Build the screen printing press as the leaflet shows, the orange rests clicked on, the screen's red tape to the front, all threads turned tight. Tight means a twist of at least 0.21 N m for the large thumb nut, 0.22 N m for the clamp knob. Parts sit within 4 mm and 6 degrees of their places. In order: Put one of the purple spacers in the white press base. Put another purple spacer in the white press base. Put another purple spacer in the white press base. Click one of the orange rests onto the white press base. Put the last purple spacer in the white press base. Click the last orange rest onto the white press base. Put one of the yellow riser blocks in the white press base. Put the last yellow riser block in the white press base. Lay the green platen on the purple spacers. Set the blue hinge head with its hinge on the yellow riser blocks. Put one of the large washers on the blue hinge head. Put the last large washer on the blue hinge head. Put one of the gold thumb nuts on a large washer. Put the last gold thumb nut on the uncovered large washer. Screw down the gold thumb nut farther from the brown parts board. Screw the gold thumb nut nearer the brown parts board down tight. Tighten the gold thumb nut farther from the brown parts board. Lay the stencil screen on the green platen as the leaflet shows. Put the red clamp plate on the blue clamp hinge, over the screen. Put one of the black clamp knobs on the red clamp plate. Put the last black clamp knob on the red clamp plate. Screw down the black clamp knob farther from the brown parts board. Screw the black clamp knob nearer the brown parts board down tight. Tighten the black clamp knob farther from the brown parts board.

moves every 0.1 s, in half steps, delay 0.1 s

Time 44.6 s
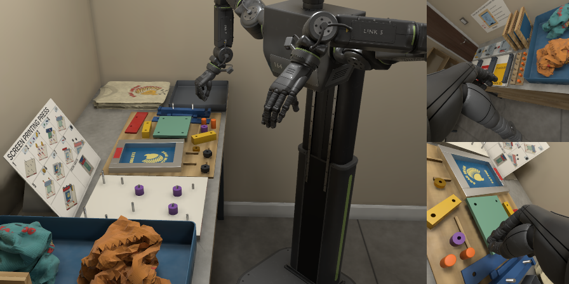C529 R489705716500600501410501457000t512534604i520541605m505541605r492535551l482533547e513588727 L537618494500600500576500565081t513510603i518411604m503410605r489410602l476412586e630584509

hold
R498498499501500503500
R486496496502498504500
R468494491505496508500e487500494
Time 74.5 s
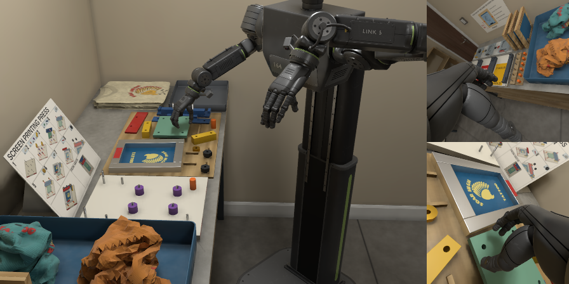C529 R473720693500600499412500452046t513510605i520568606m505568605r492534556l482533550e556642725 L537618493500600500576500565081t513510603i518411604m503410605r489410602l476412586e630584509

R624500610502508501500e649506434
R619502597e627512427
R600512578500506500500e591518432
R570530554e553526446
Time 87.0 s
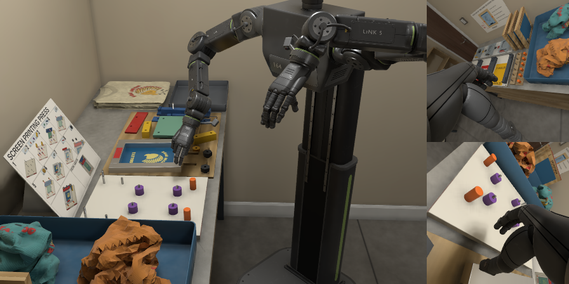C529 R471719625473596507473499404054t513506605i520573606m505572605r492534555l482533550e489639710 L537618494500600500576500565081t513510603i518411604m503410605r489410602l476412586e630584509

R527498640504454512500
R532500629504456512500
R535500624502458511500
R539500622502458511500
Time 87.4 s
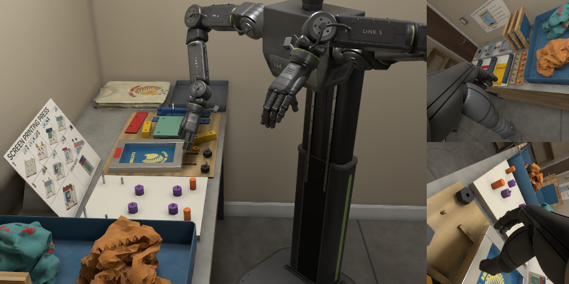C529 R474718645465594501496500400054t513506605i520573606m505572605r492534555l482533550e488621715 L537618493500600500576500565081t513510603i518411604m503410605r489410602l476412586e630584509

R542500628501456510500
R548498637498454511500
R554502639497452512500
R554508631495454511500
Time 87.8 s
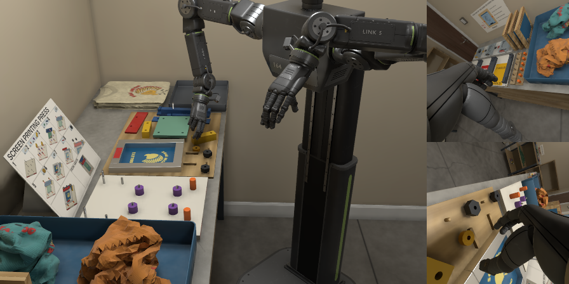C529 R482719670458590490526501403054t513506605i519573606m505572605r492534555l482533550e482606710 L537618493500600500576500565081t513510603i518411604m503410605r489410602l476412586e630584509

R545522604497462508500
R529540566
R516542531
R507528512
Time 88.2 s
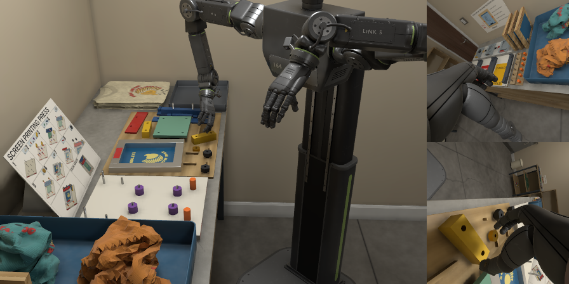C529 R488723684458589481541501409054t513506605i520573606m505572605r492534555l482533550e484609712 L537618494500600500576500565081t513510603i518411604m503410605r489410602l476412586e630584509

R502512504
hold
R502500501499500502500
hold
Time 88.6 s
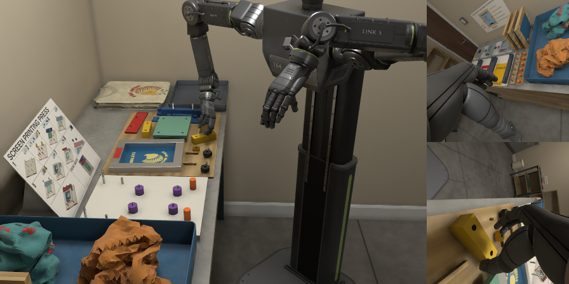C529 R488726685458589482542501409054t513506605i520573606m505572605r492534555l482533550e486612714 L537618493500600500576500565081t513510603i518411604m503410605r489410602l476412586e630584509

hold
R503512499t500503500i500499500m500497500
R504524498t500505500i500497500m500495500
R504534498497500501500m500495500
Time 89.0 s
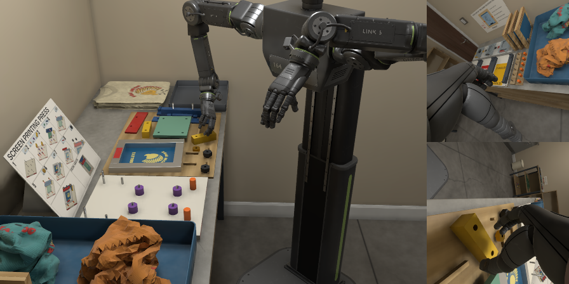C529 R488727685457589481542501409051t513507605i519572606m505571605r492534555l482533550e486613714 L537618493500600500576500565081t513510603i518411604m503410605r489410602l476412586e630584509

R503534499t500504500i500496500m500495500
R502530501t500504500i500496500m500495500
R502522501t500504500i500496500m500495500
Rt500504500i500495500m500495500
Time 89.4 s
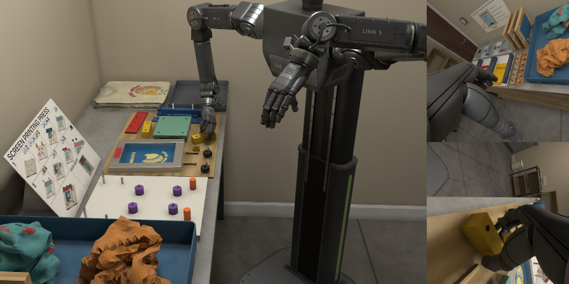C529 R488733684457588480542500409039t513513605i519567606m505563605r492534555l482533550e490620717 L537618494500600500576500565081t513510603i518411604m503410605r489410602l476412586e630584509

Rt500504500i500495500m500495500
Rt500504500i500494500m500495500
Rt500504500i500494500m500495500
Rt500504500i500494500m500495500
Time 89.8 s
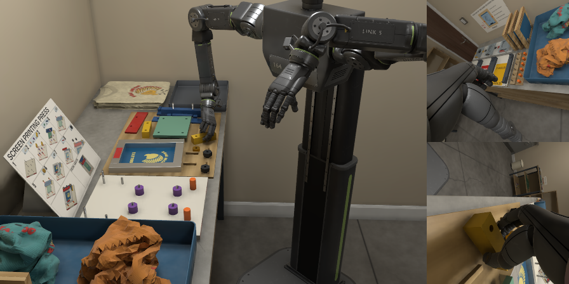C529 R488733684457588480542500409029t513517605i519560606m505558606r492534555l482533550e491620717 L537618493500600500576500565081t513510603i518411604m503410605r489410602l476412586e630584509

Rt499500500i500494500m501500500
Ri500493500
Rt501511498i500495499m500494498r500500499l500500499
Rt502523494i499492497m499489496r500500497l500500498
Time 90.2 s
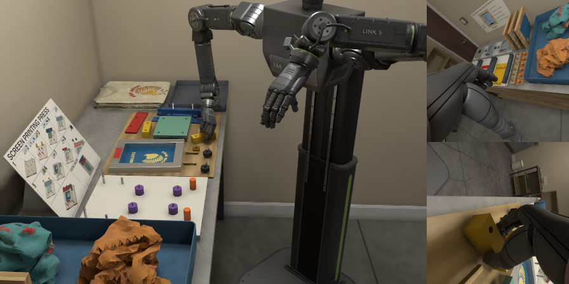C529 R488733684457588480542500409028t512516605i520556606m506558606r492534555l482533550e491620717 L537618493500600500576500565081t513510603i518411604m503410605r489410602l476412586e630584509

Rt503530489i498488495m499487494l501500498
Rt503528490l501500498
Rt503528490i499486495m500486494r500500498l501500498
Ri499485495r500500498
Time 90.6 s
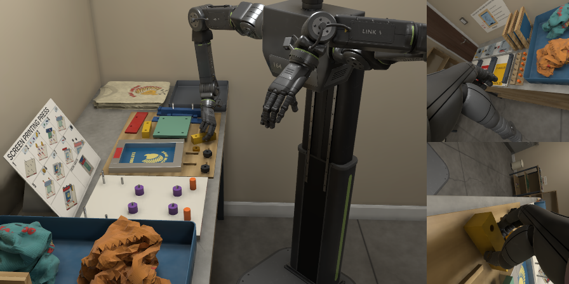C529 R488734684457588480542500409024t513520604i520556605m505556605r492534552l482533547e491620717 L537618493500600500576500565081t513510603i518411604m503410605r489410602l476412586e630584509

Rt502527491r500500498l500500498
R504498500
Rr500500498l500500498
hold
R503498499
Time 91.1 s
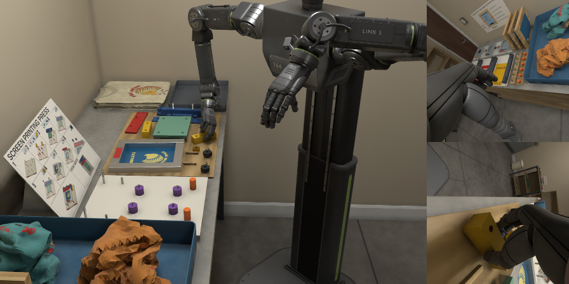C529 R489733684457588480542500409024t513519604i520556605m507556605r492534549l482533544e491620717 L537618493500600500576500565081t513510603i518411604m503410605r489410602l476412586e630584509

Rr500501498l500501499
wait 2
R503466499
R499430497t503528490r500501499l500501499
R488396485
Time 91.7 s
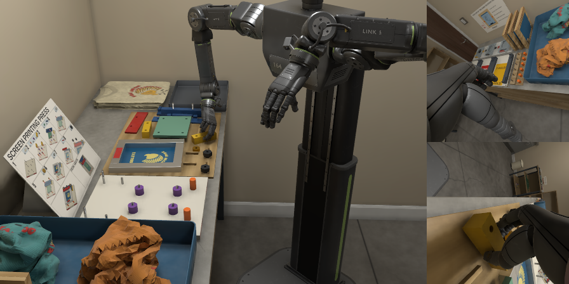C529 R489732684457588480542500409024t513519604i520556605m507556605r492535548l482534544e490619717 L537618494500600500576500565081t513510603i518411604m503410605r489410602l476412586e630584509

R473382468500502500500e442388439
R446404440500510500500e458406447
R420436413500516500500e478436464
R405470397500520500500
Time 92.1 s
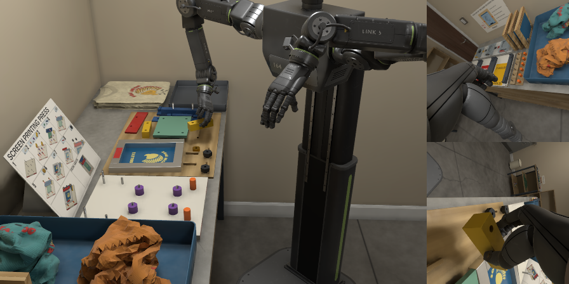C529 R482713677457588482539500408024t513519604i520556605m507556605r492535547l482535543e480599707 L537618493500600500576500565081t513510603i518411604m503410605r489410602l476412586e630584509

R397486390499520502500
R397494387499520502500
R401496392499520502500
R423496416497516501500
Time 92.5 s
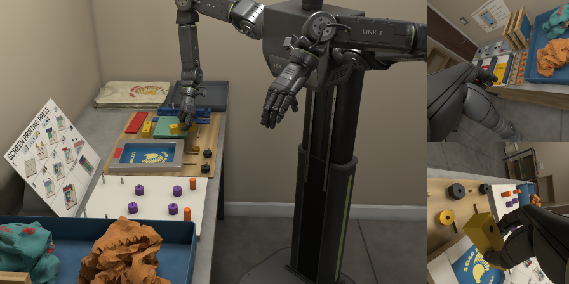C529 R466711661455588487529501404024t513519604i520556605m507556605r492535547l482535543e480600707 L537618493500600500576500565081t513510603i518411604m503410605r489410602l476412586e630584509

R450496444497510501500
R471496467497506501500
R480498475500504500500t504528490r499501500
R481498478500504500500
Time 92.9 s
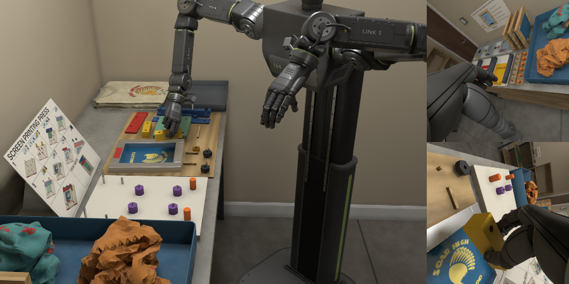C529 R455711649454588490522500402024t513519604i520556605m507556605r492535547l482535543e482608711 L537618493500600500576500565081t513510603i518411604m503410605r489410602l476412586e630584509

R479498477499504502500
R479498477499506502500
R478498479
R480500480500506500500
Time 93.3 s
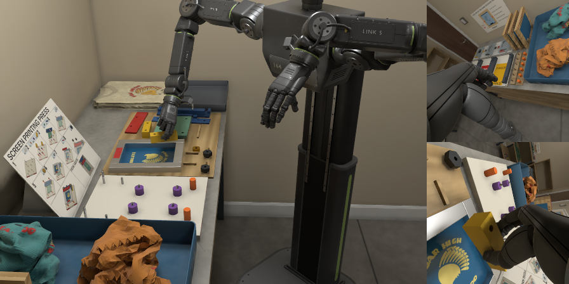C529 R451711645454588491519500402024t514519605i520556605m506556605r491536547l482535543e484613712 L537618493500600500576500565081t513510603i518411604m503410605r489410602l476412586e630584509

R482498479
R485498476499504502500e503528499 Le498500499
R483498475501504503500
R483496475502504501500e489510484 Le499490497
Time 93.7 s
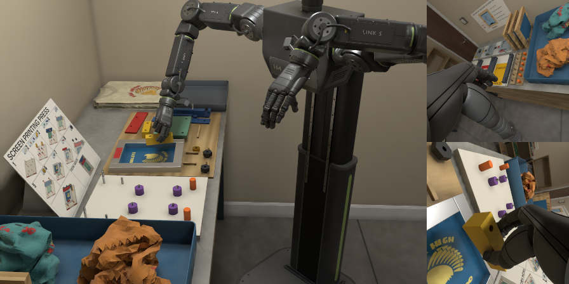C529 R448711642454588491517499401024t514519605i520556605m506556605r491536547l482535543e484617713 L537619493500600500576500565081t513510603i518411604m503410605r489410602l476412586e630585509

R482498477504506500500 Le499490494
R483500475504506500500 Le501486491
R485506467e490528482
R494508449495500497500
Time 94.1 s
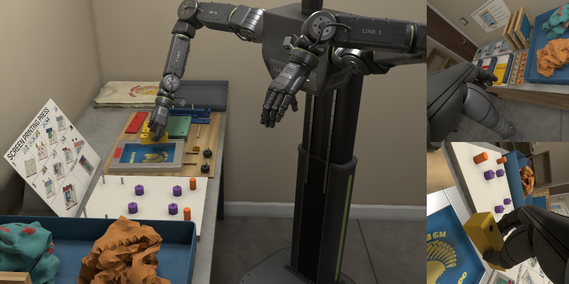C529 R442709641452587496513502401024t514519605i520556605m506556605r491536547l482535543e475608702 L537618494500600500576500565081t513510603i518411604m503410605r489410602l476412586e630584509

R491506459497502498500
R482498472
R482496479500504500500
R464498463500508500500
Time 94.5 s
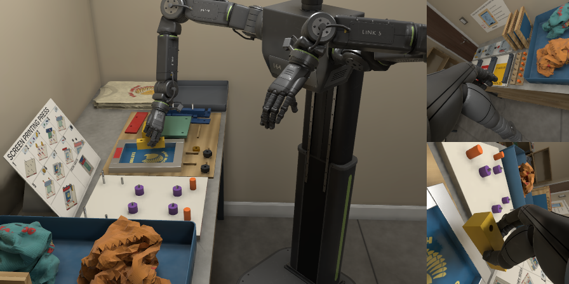C529 R441711633453588494513500401024t514519605i520556605m506556605r491536547l482535543e467604688 L537619493500600500576500565081t513510603i518411604m503410605r489410602l476412586e630584509

R434498432500514500500
R410500403500518500500e488496445 Le497492498
R397498390500518500500e485456353 Le499484497
R400500389499518502500e493442336 Le502474494
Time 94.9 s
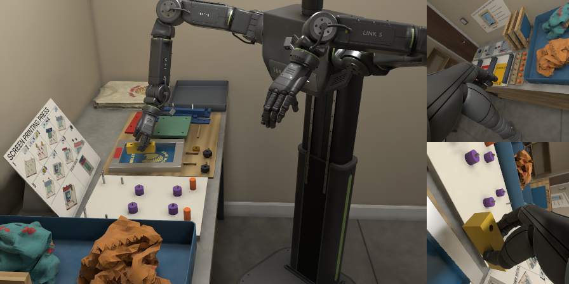C529 R429710622454589499504501400024t514519605i520556605m506556605r491536547l482535543e463602669 L537618494500600500576500565081t513510603i518411604m503410605r489410602l476412586e630587510

R405512392497516505500e499462423 Le501478491
R419532408492514505500e499484509 Le501490487
R433560427 Le500492486
R448580441496506502500 Le498492485
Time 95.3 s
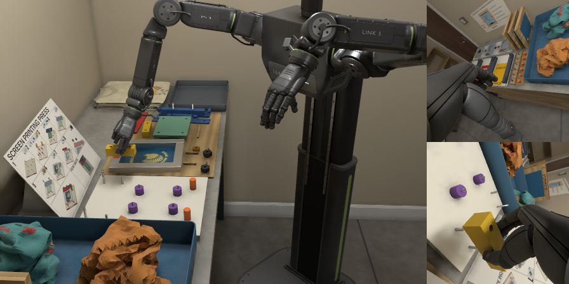C529 R417703609453588503495501400024t514519605i520556605m506556605r491536547l482535543e464596649 L537619493500600500576500565081t513510603i518411604m503410605r489410602l476412586e630585511

R453588444 Le498492485
Le498492485
Le498492485
Le498492485
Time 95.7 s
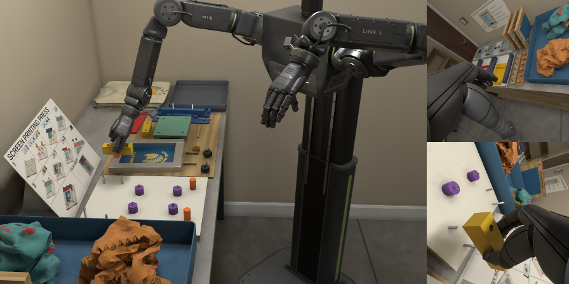C529 R416703610453588503494500400024t514519605i520556605m506556605r491536547l482535543e464596648 L537618494500600500576500565081t513510603i518411604m503410605r489410602l476412586e630585511

Le500492486
Le500492486
Le498492485
Le498492485
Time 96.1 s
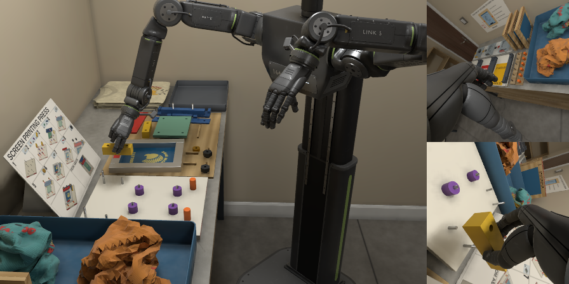C529 R416703609453588503494500400024t514519605i520556605m506556605r491536547l482535543e464596648 L537618493500600500576500565081t513510603i518411604m503410605r489410602l476412586e630585511

R502498501500500500500t501528490m498487495
hold
hold
hold
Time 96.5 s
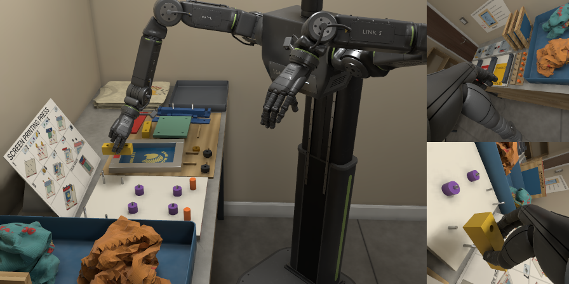C529 R416703609453588503494501400024t513519604i520556605m505556605r491536547l482535543e464596648 L537618493500600500576500565081t513510603i518411604m503410605r489410602l476412586e630585511

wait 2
R501498503
R498496506e498504515
R495492511500502500500e496504533
R488488526500508500500e496504552
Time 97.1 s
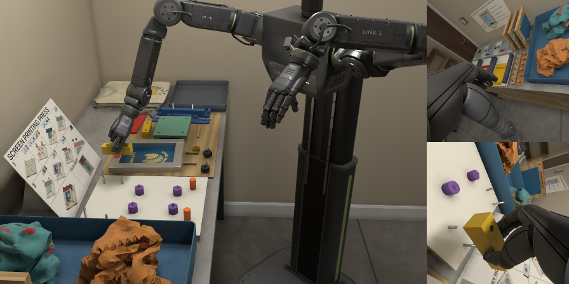C529 R415702610453588504493500400024t513519604i520556605m505556605r491536547l482535543e464596650 L537619493500600500576500565081t513510603i518411604m503410605r489410602l476412586e630585511

R483486541500512500500e495506571
R478486553500514500500e498512589
R477484562500516500500e501516603
R479484570500520500500e507520604
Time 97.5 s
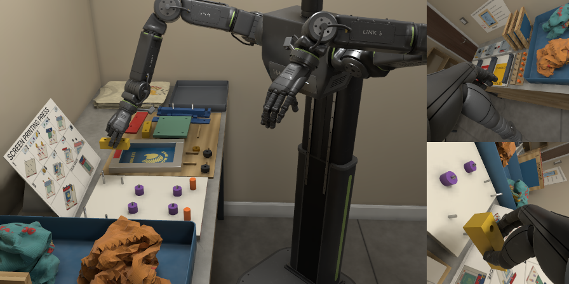C529 R412700618453588508485501401024t513519604i520556605m505556605r491536547l482535543e463598665 L537618493500600500576500565081t513510603i518411604m503410605r489410602l476412586e630585511

R485486576497522501500e514518601
R492488580497522501500e520518596
R501492584500520500500e525520592
R511498583500520500500e529524592
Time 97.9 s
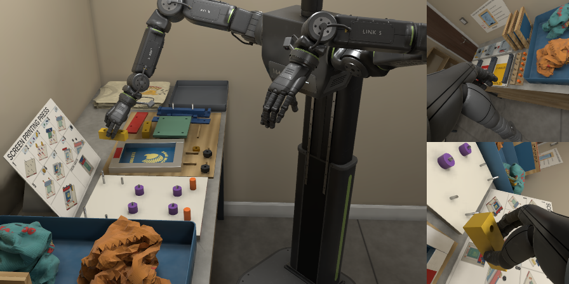C529 R409698632454588513472500404024t513519604i520556605m505556605r491536547l482535543e467601682 L537618493500600500576500565081t513510603i518411604m503410605r489410602l476412586e630585511

R521502579500518500500e535530594
R529506573500514500500e541540595
R539510562e549550595
R544512550502504501500e557560589
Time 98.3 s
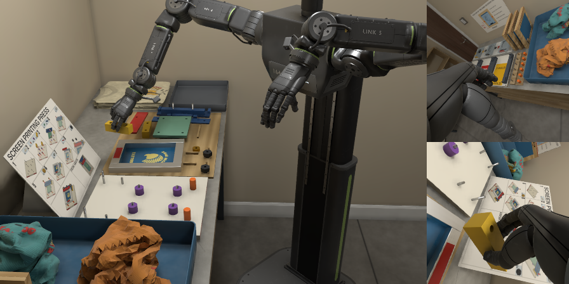C529 R414699645456588516464499407024t513519604i520556605m505556605r491536547l482535543e474607700 L537618494500600500576500565081t513510603i518411604m503410605r489410602l476412586e630584511

R542510534502500501500e558570580
R539510520e557576567
R542508512501494498500e557572555
R556508509501486498500e565570554
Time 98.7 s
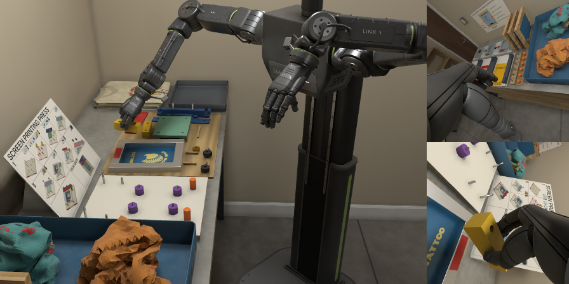C529 R420701649456588517464500407024t513519604i520556605m505556605r491536547l482535543e484620712 L537618494500600500576500565081t513510603i518411604m503410605r489410602l476412586e630585511

R572504503500478500500e570566550
R575498493500474500500e567560543
R567490484500472500500e556552528
R556486476500474500500e543546518
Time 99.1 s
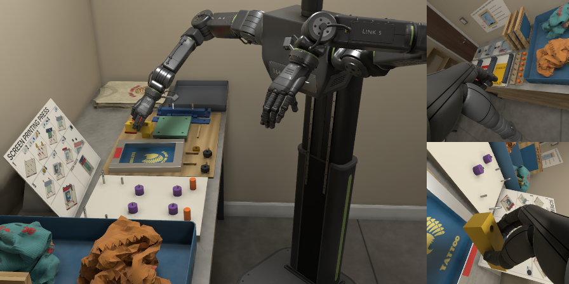C529 R431702649455588512475500403024t513519604i520556605m505556605r491536547l482535543e494628719 L537618494500600500576500565081t513510603i518411604m503410605r489410602l476412586e630585511

R543484473500476500500e534540510
R535486475500478500500e526536504
R527486479500482500500e521528501
R520488487500488500500e513520501
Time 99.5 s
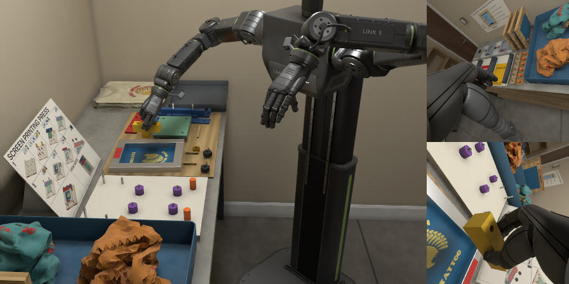C529 R438699644453588505490500401024t513519604i520556605m505556605r491536547l482535543e502637722 L537618493500600500576500565081t513510603i518411604m503410605r489410602l476412586e630585511

hold
hold
R503498499
hold
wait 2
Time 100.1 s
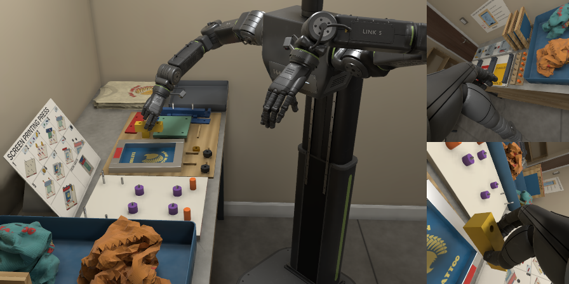C529 R439699643454588504492500400024t513519604i520556605m505556605r491536547l482535543e502639722 L537618493500600500576500565081t513510603i518411604m503410605r489410602l476412586e630585511

R484508473
R465518447e437502458
R445526427499500502500e434534436
R434530418e450572423
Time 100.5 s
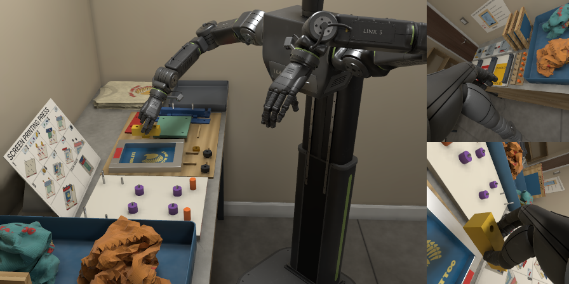C529 R434702636453588504492500400024t513519604i520556605m505556605r491536547l482535543e495640716 L537618493500600500576500565081t513510603i518411604m503410605r489410602l476412586e630585511

R430532406e460598403
R427536392
R425536383
R428536386
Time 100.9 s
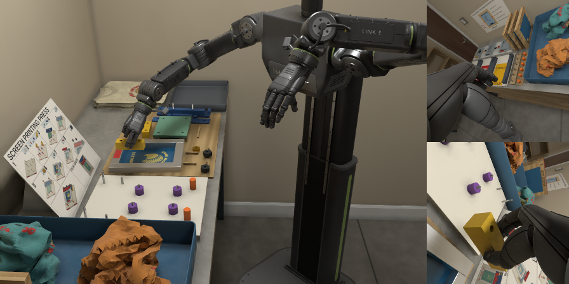C529 R421708619453588504492500400024t513519604i520556605m505556605r491536547l482535543e488657697 L537618494500600500576500565081t513510603i518411604m503410605r489410602l476412586e630585511

R437530401
R449524420
R466516445
R483508470
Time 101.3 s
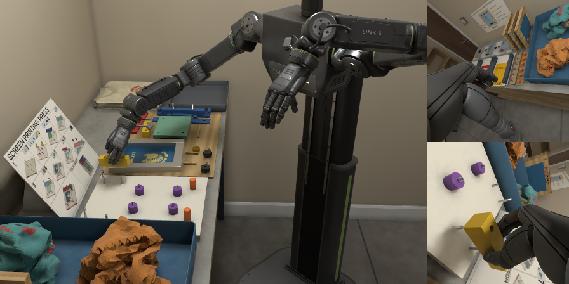C529 R411713604453588504492500400024t513519604i520556605m505556605r491536547l482535543e482663679 L537619493500600500576500565081t513510603i518411604m503410605r489410602l476412586e630585511

R496502488
hold
R502498501499500502500
R502498501
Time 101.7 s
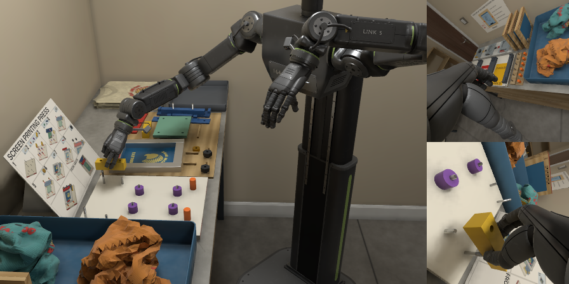C529 R410714602453588503492500400024t513519604i520556605m505556605r491536547l482535543e482664677 L537618493500600500576500565081t513510603i518411604m503410605r489410602l476412586e630585511

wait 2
R502500501502498501500
R502504504503494502500
R501508503
R501512503
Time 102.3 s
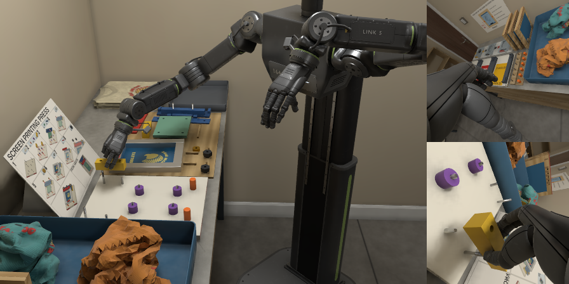C529 R410714603452588503494501400024t513519604i520556605m505556605r491536547l482535543e482664677 L537618493500600500576500565081t513510603i518411604m503410605r489410602l476412586e630585511

R502522501
R503532502
R503538502
R503540502
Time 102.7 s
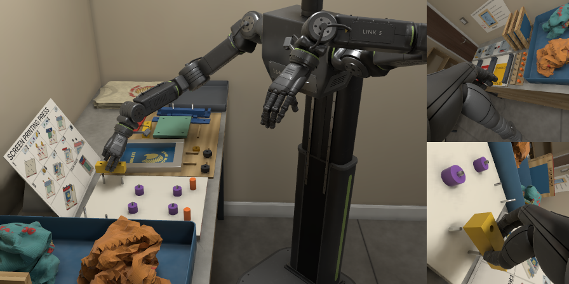C529 R410718603452588503495501400024t513519604i520556605m505556605r491536547l482535543e482664675 L537618493500600500576500565081t513510603i518411604m503410605r489410602l476412586e630585511

R502540501
R502538501
R503538499
R502536501
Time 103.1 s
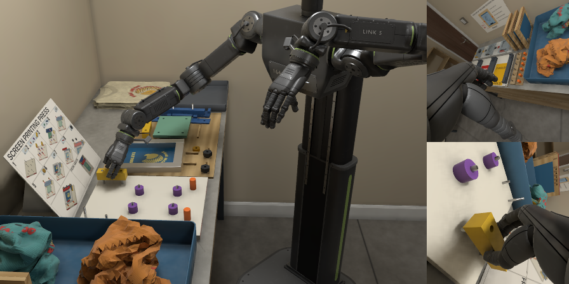C529 R410725603452588503495501400024t513519604i520556605m505556605r491536547l482535543e483666673 L537618493500600500576500565081t513510603i518411604m503410605r489410602l476412586e630585511

R502526501
hold
hold
hold
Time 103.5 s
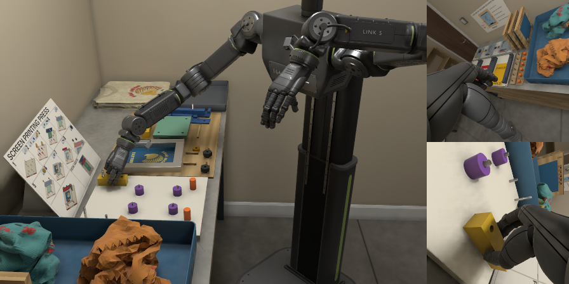C529 R410730603452588503495501400024t513519604i520556605m505556605r491536547l482535543e484668670 L537618493500600500576500565081t513510603i518411604m503410605r489410602l476412586e630585511

Rt502523493i498488496m500489496
Rt500509498i499495499m500496499
R502496501t500499500i500501500m500501500
Rt500499500
R502494501t500499500i500502500m500502500
R502488501t500499500i500502500m500502500
R503460502t500496500i500505500m500505500r500500501l500500501
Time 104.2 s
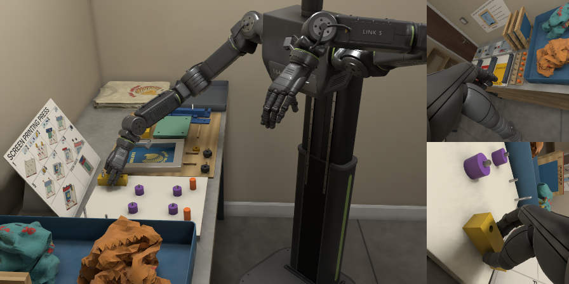C529 R410730602452588503495501400029t513516605i520558606m505558605r491536547l482535543e484667670 L537618493500600500576500565081t513510603i518411604m503410605r489410602l476412586e630585511

R503426502t500492500i500510500m500510500r500499504l500499503
R502392501t500494500r500499503
R502372501r500499505l501498504
R501374503r500500503l500500503
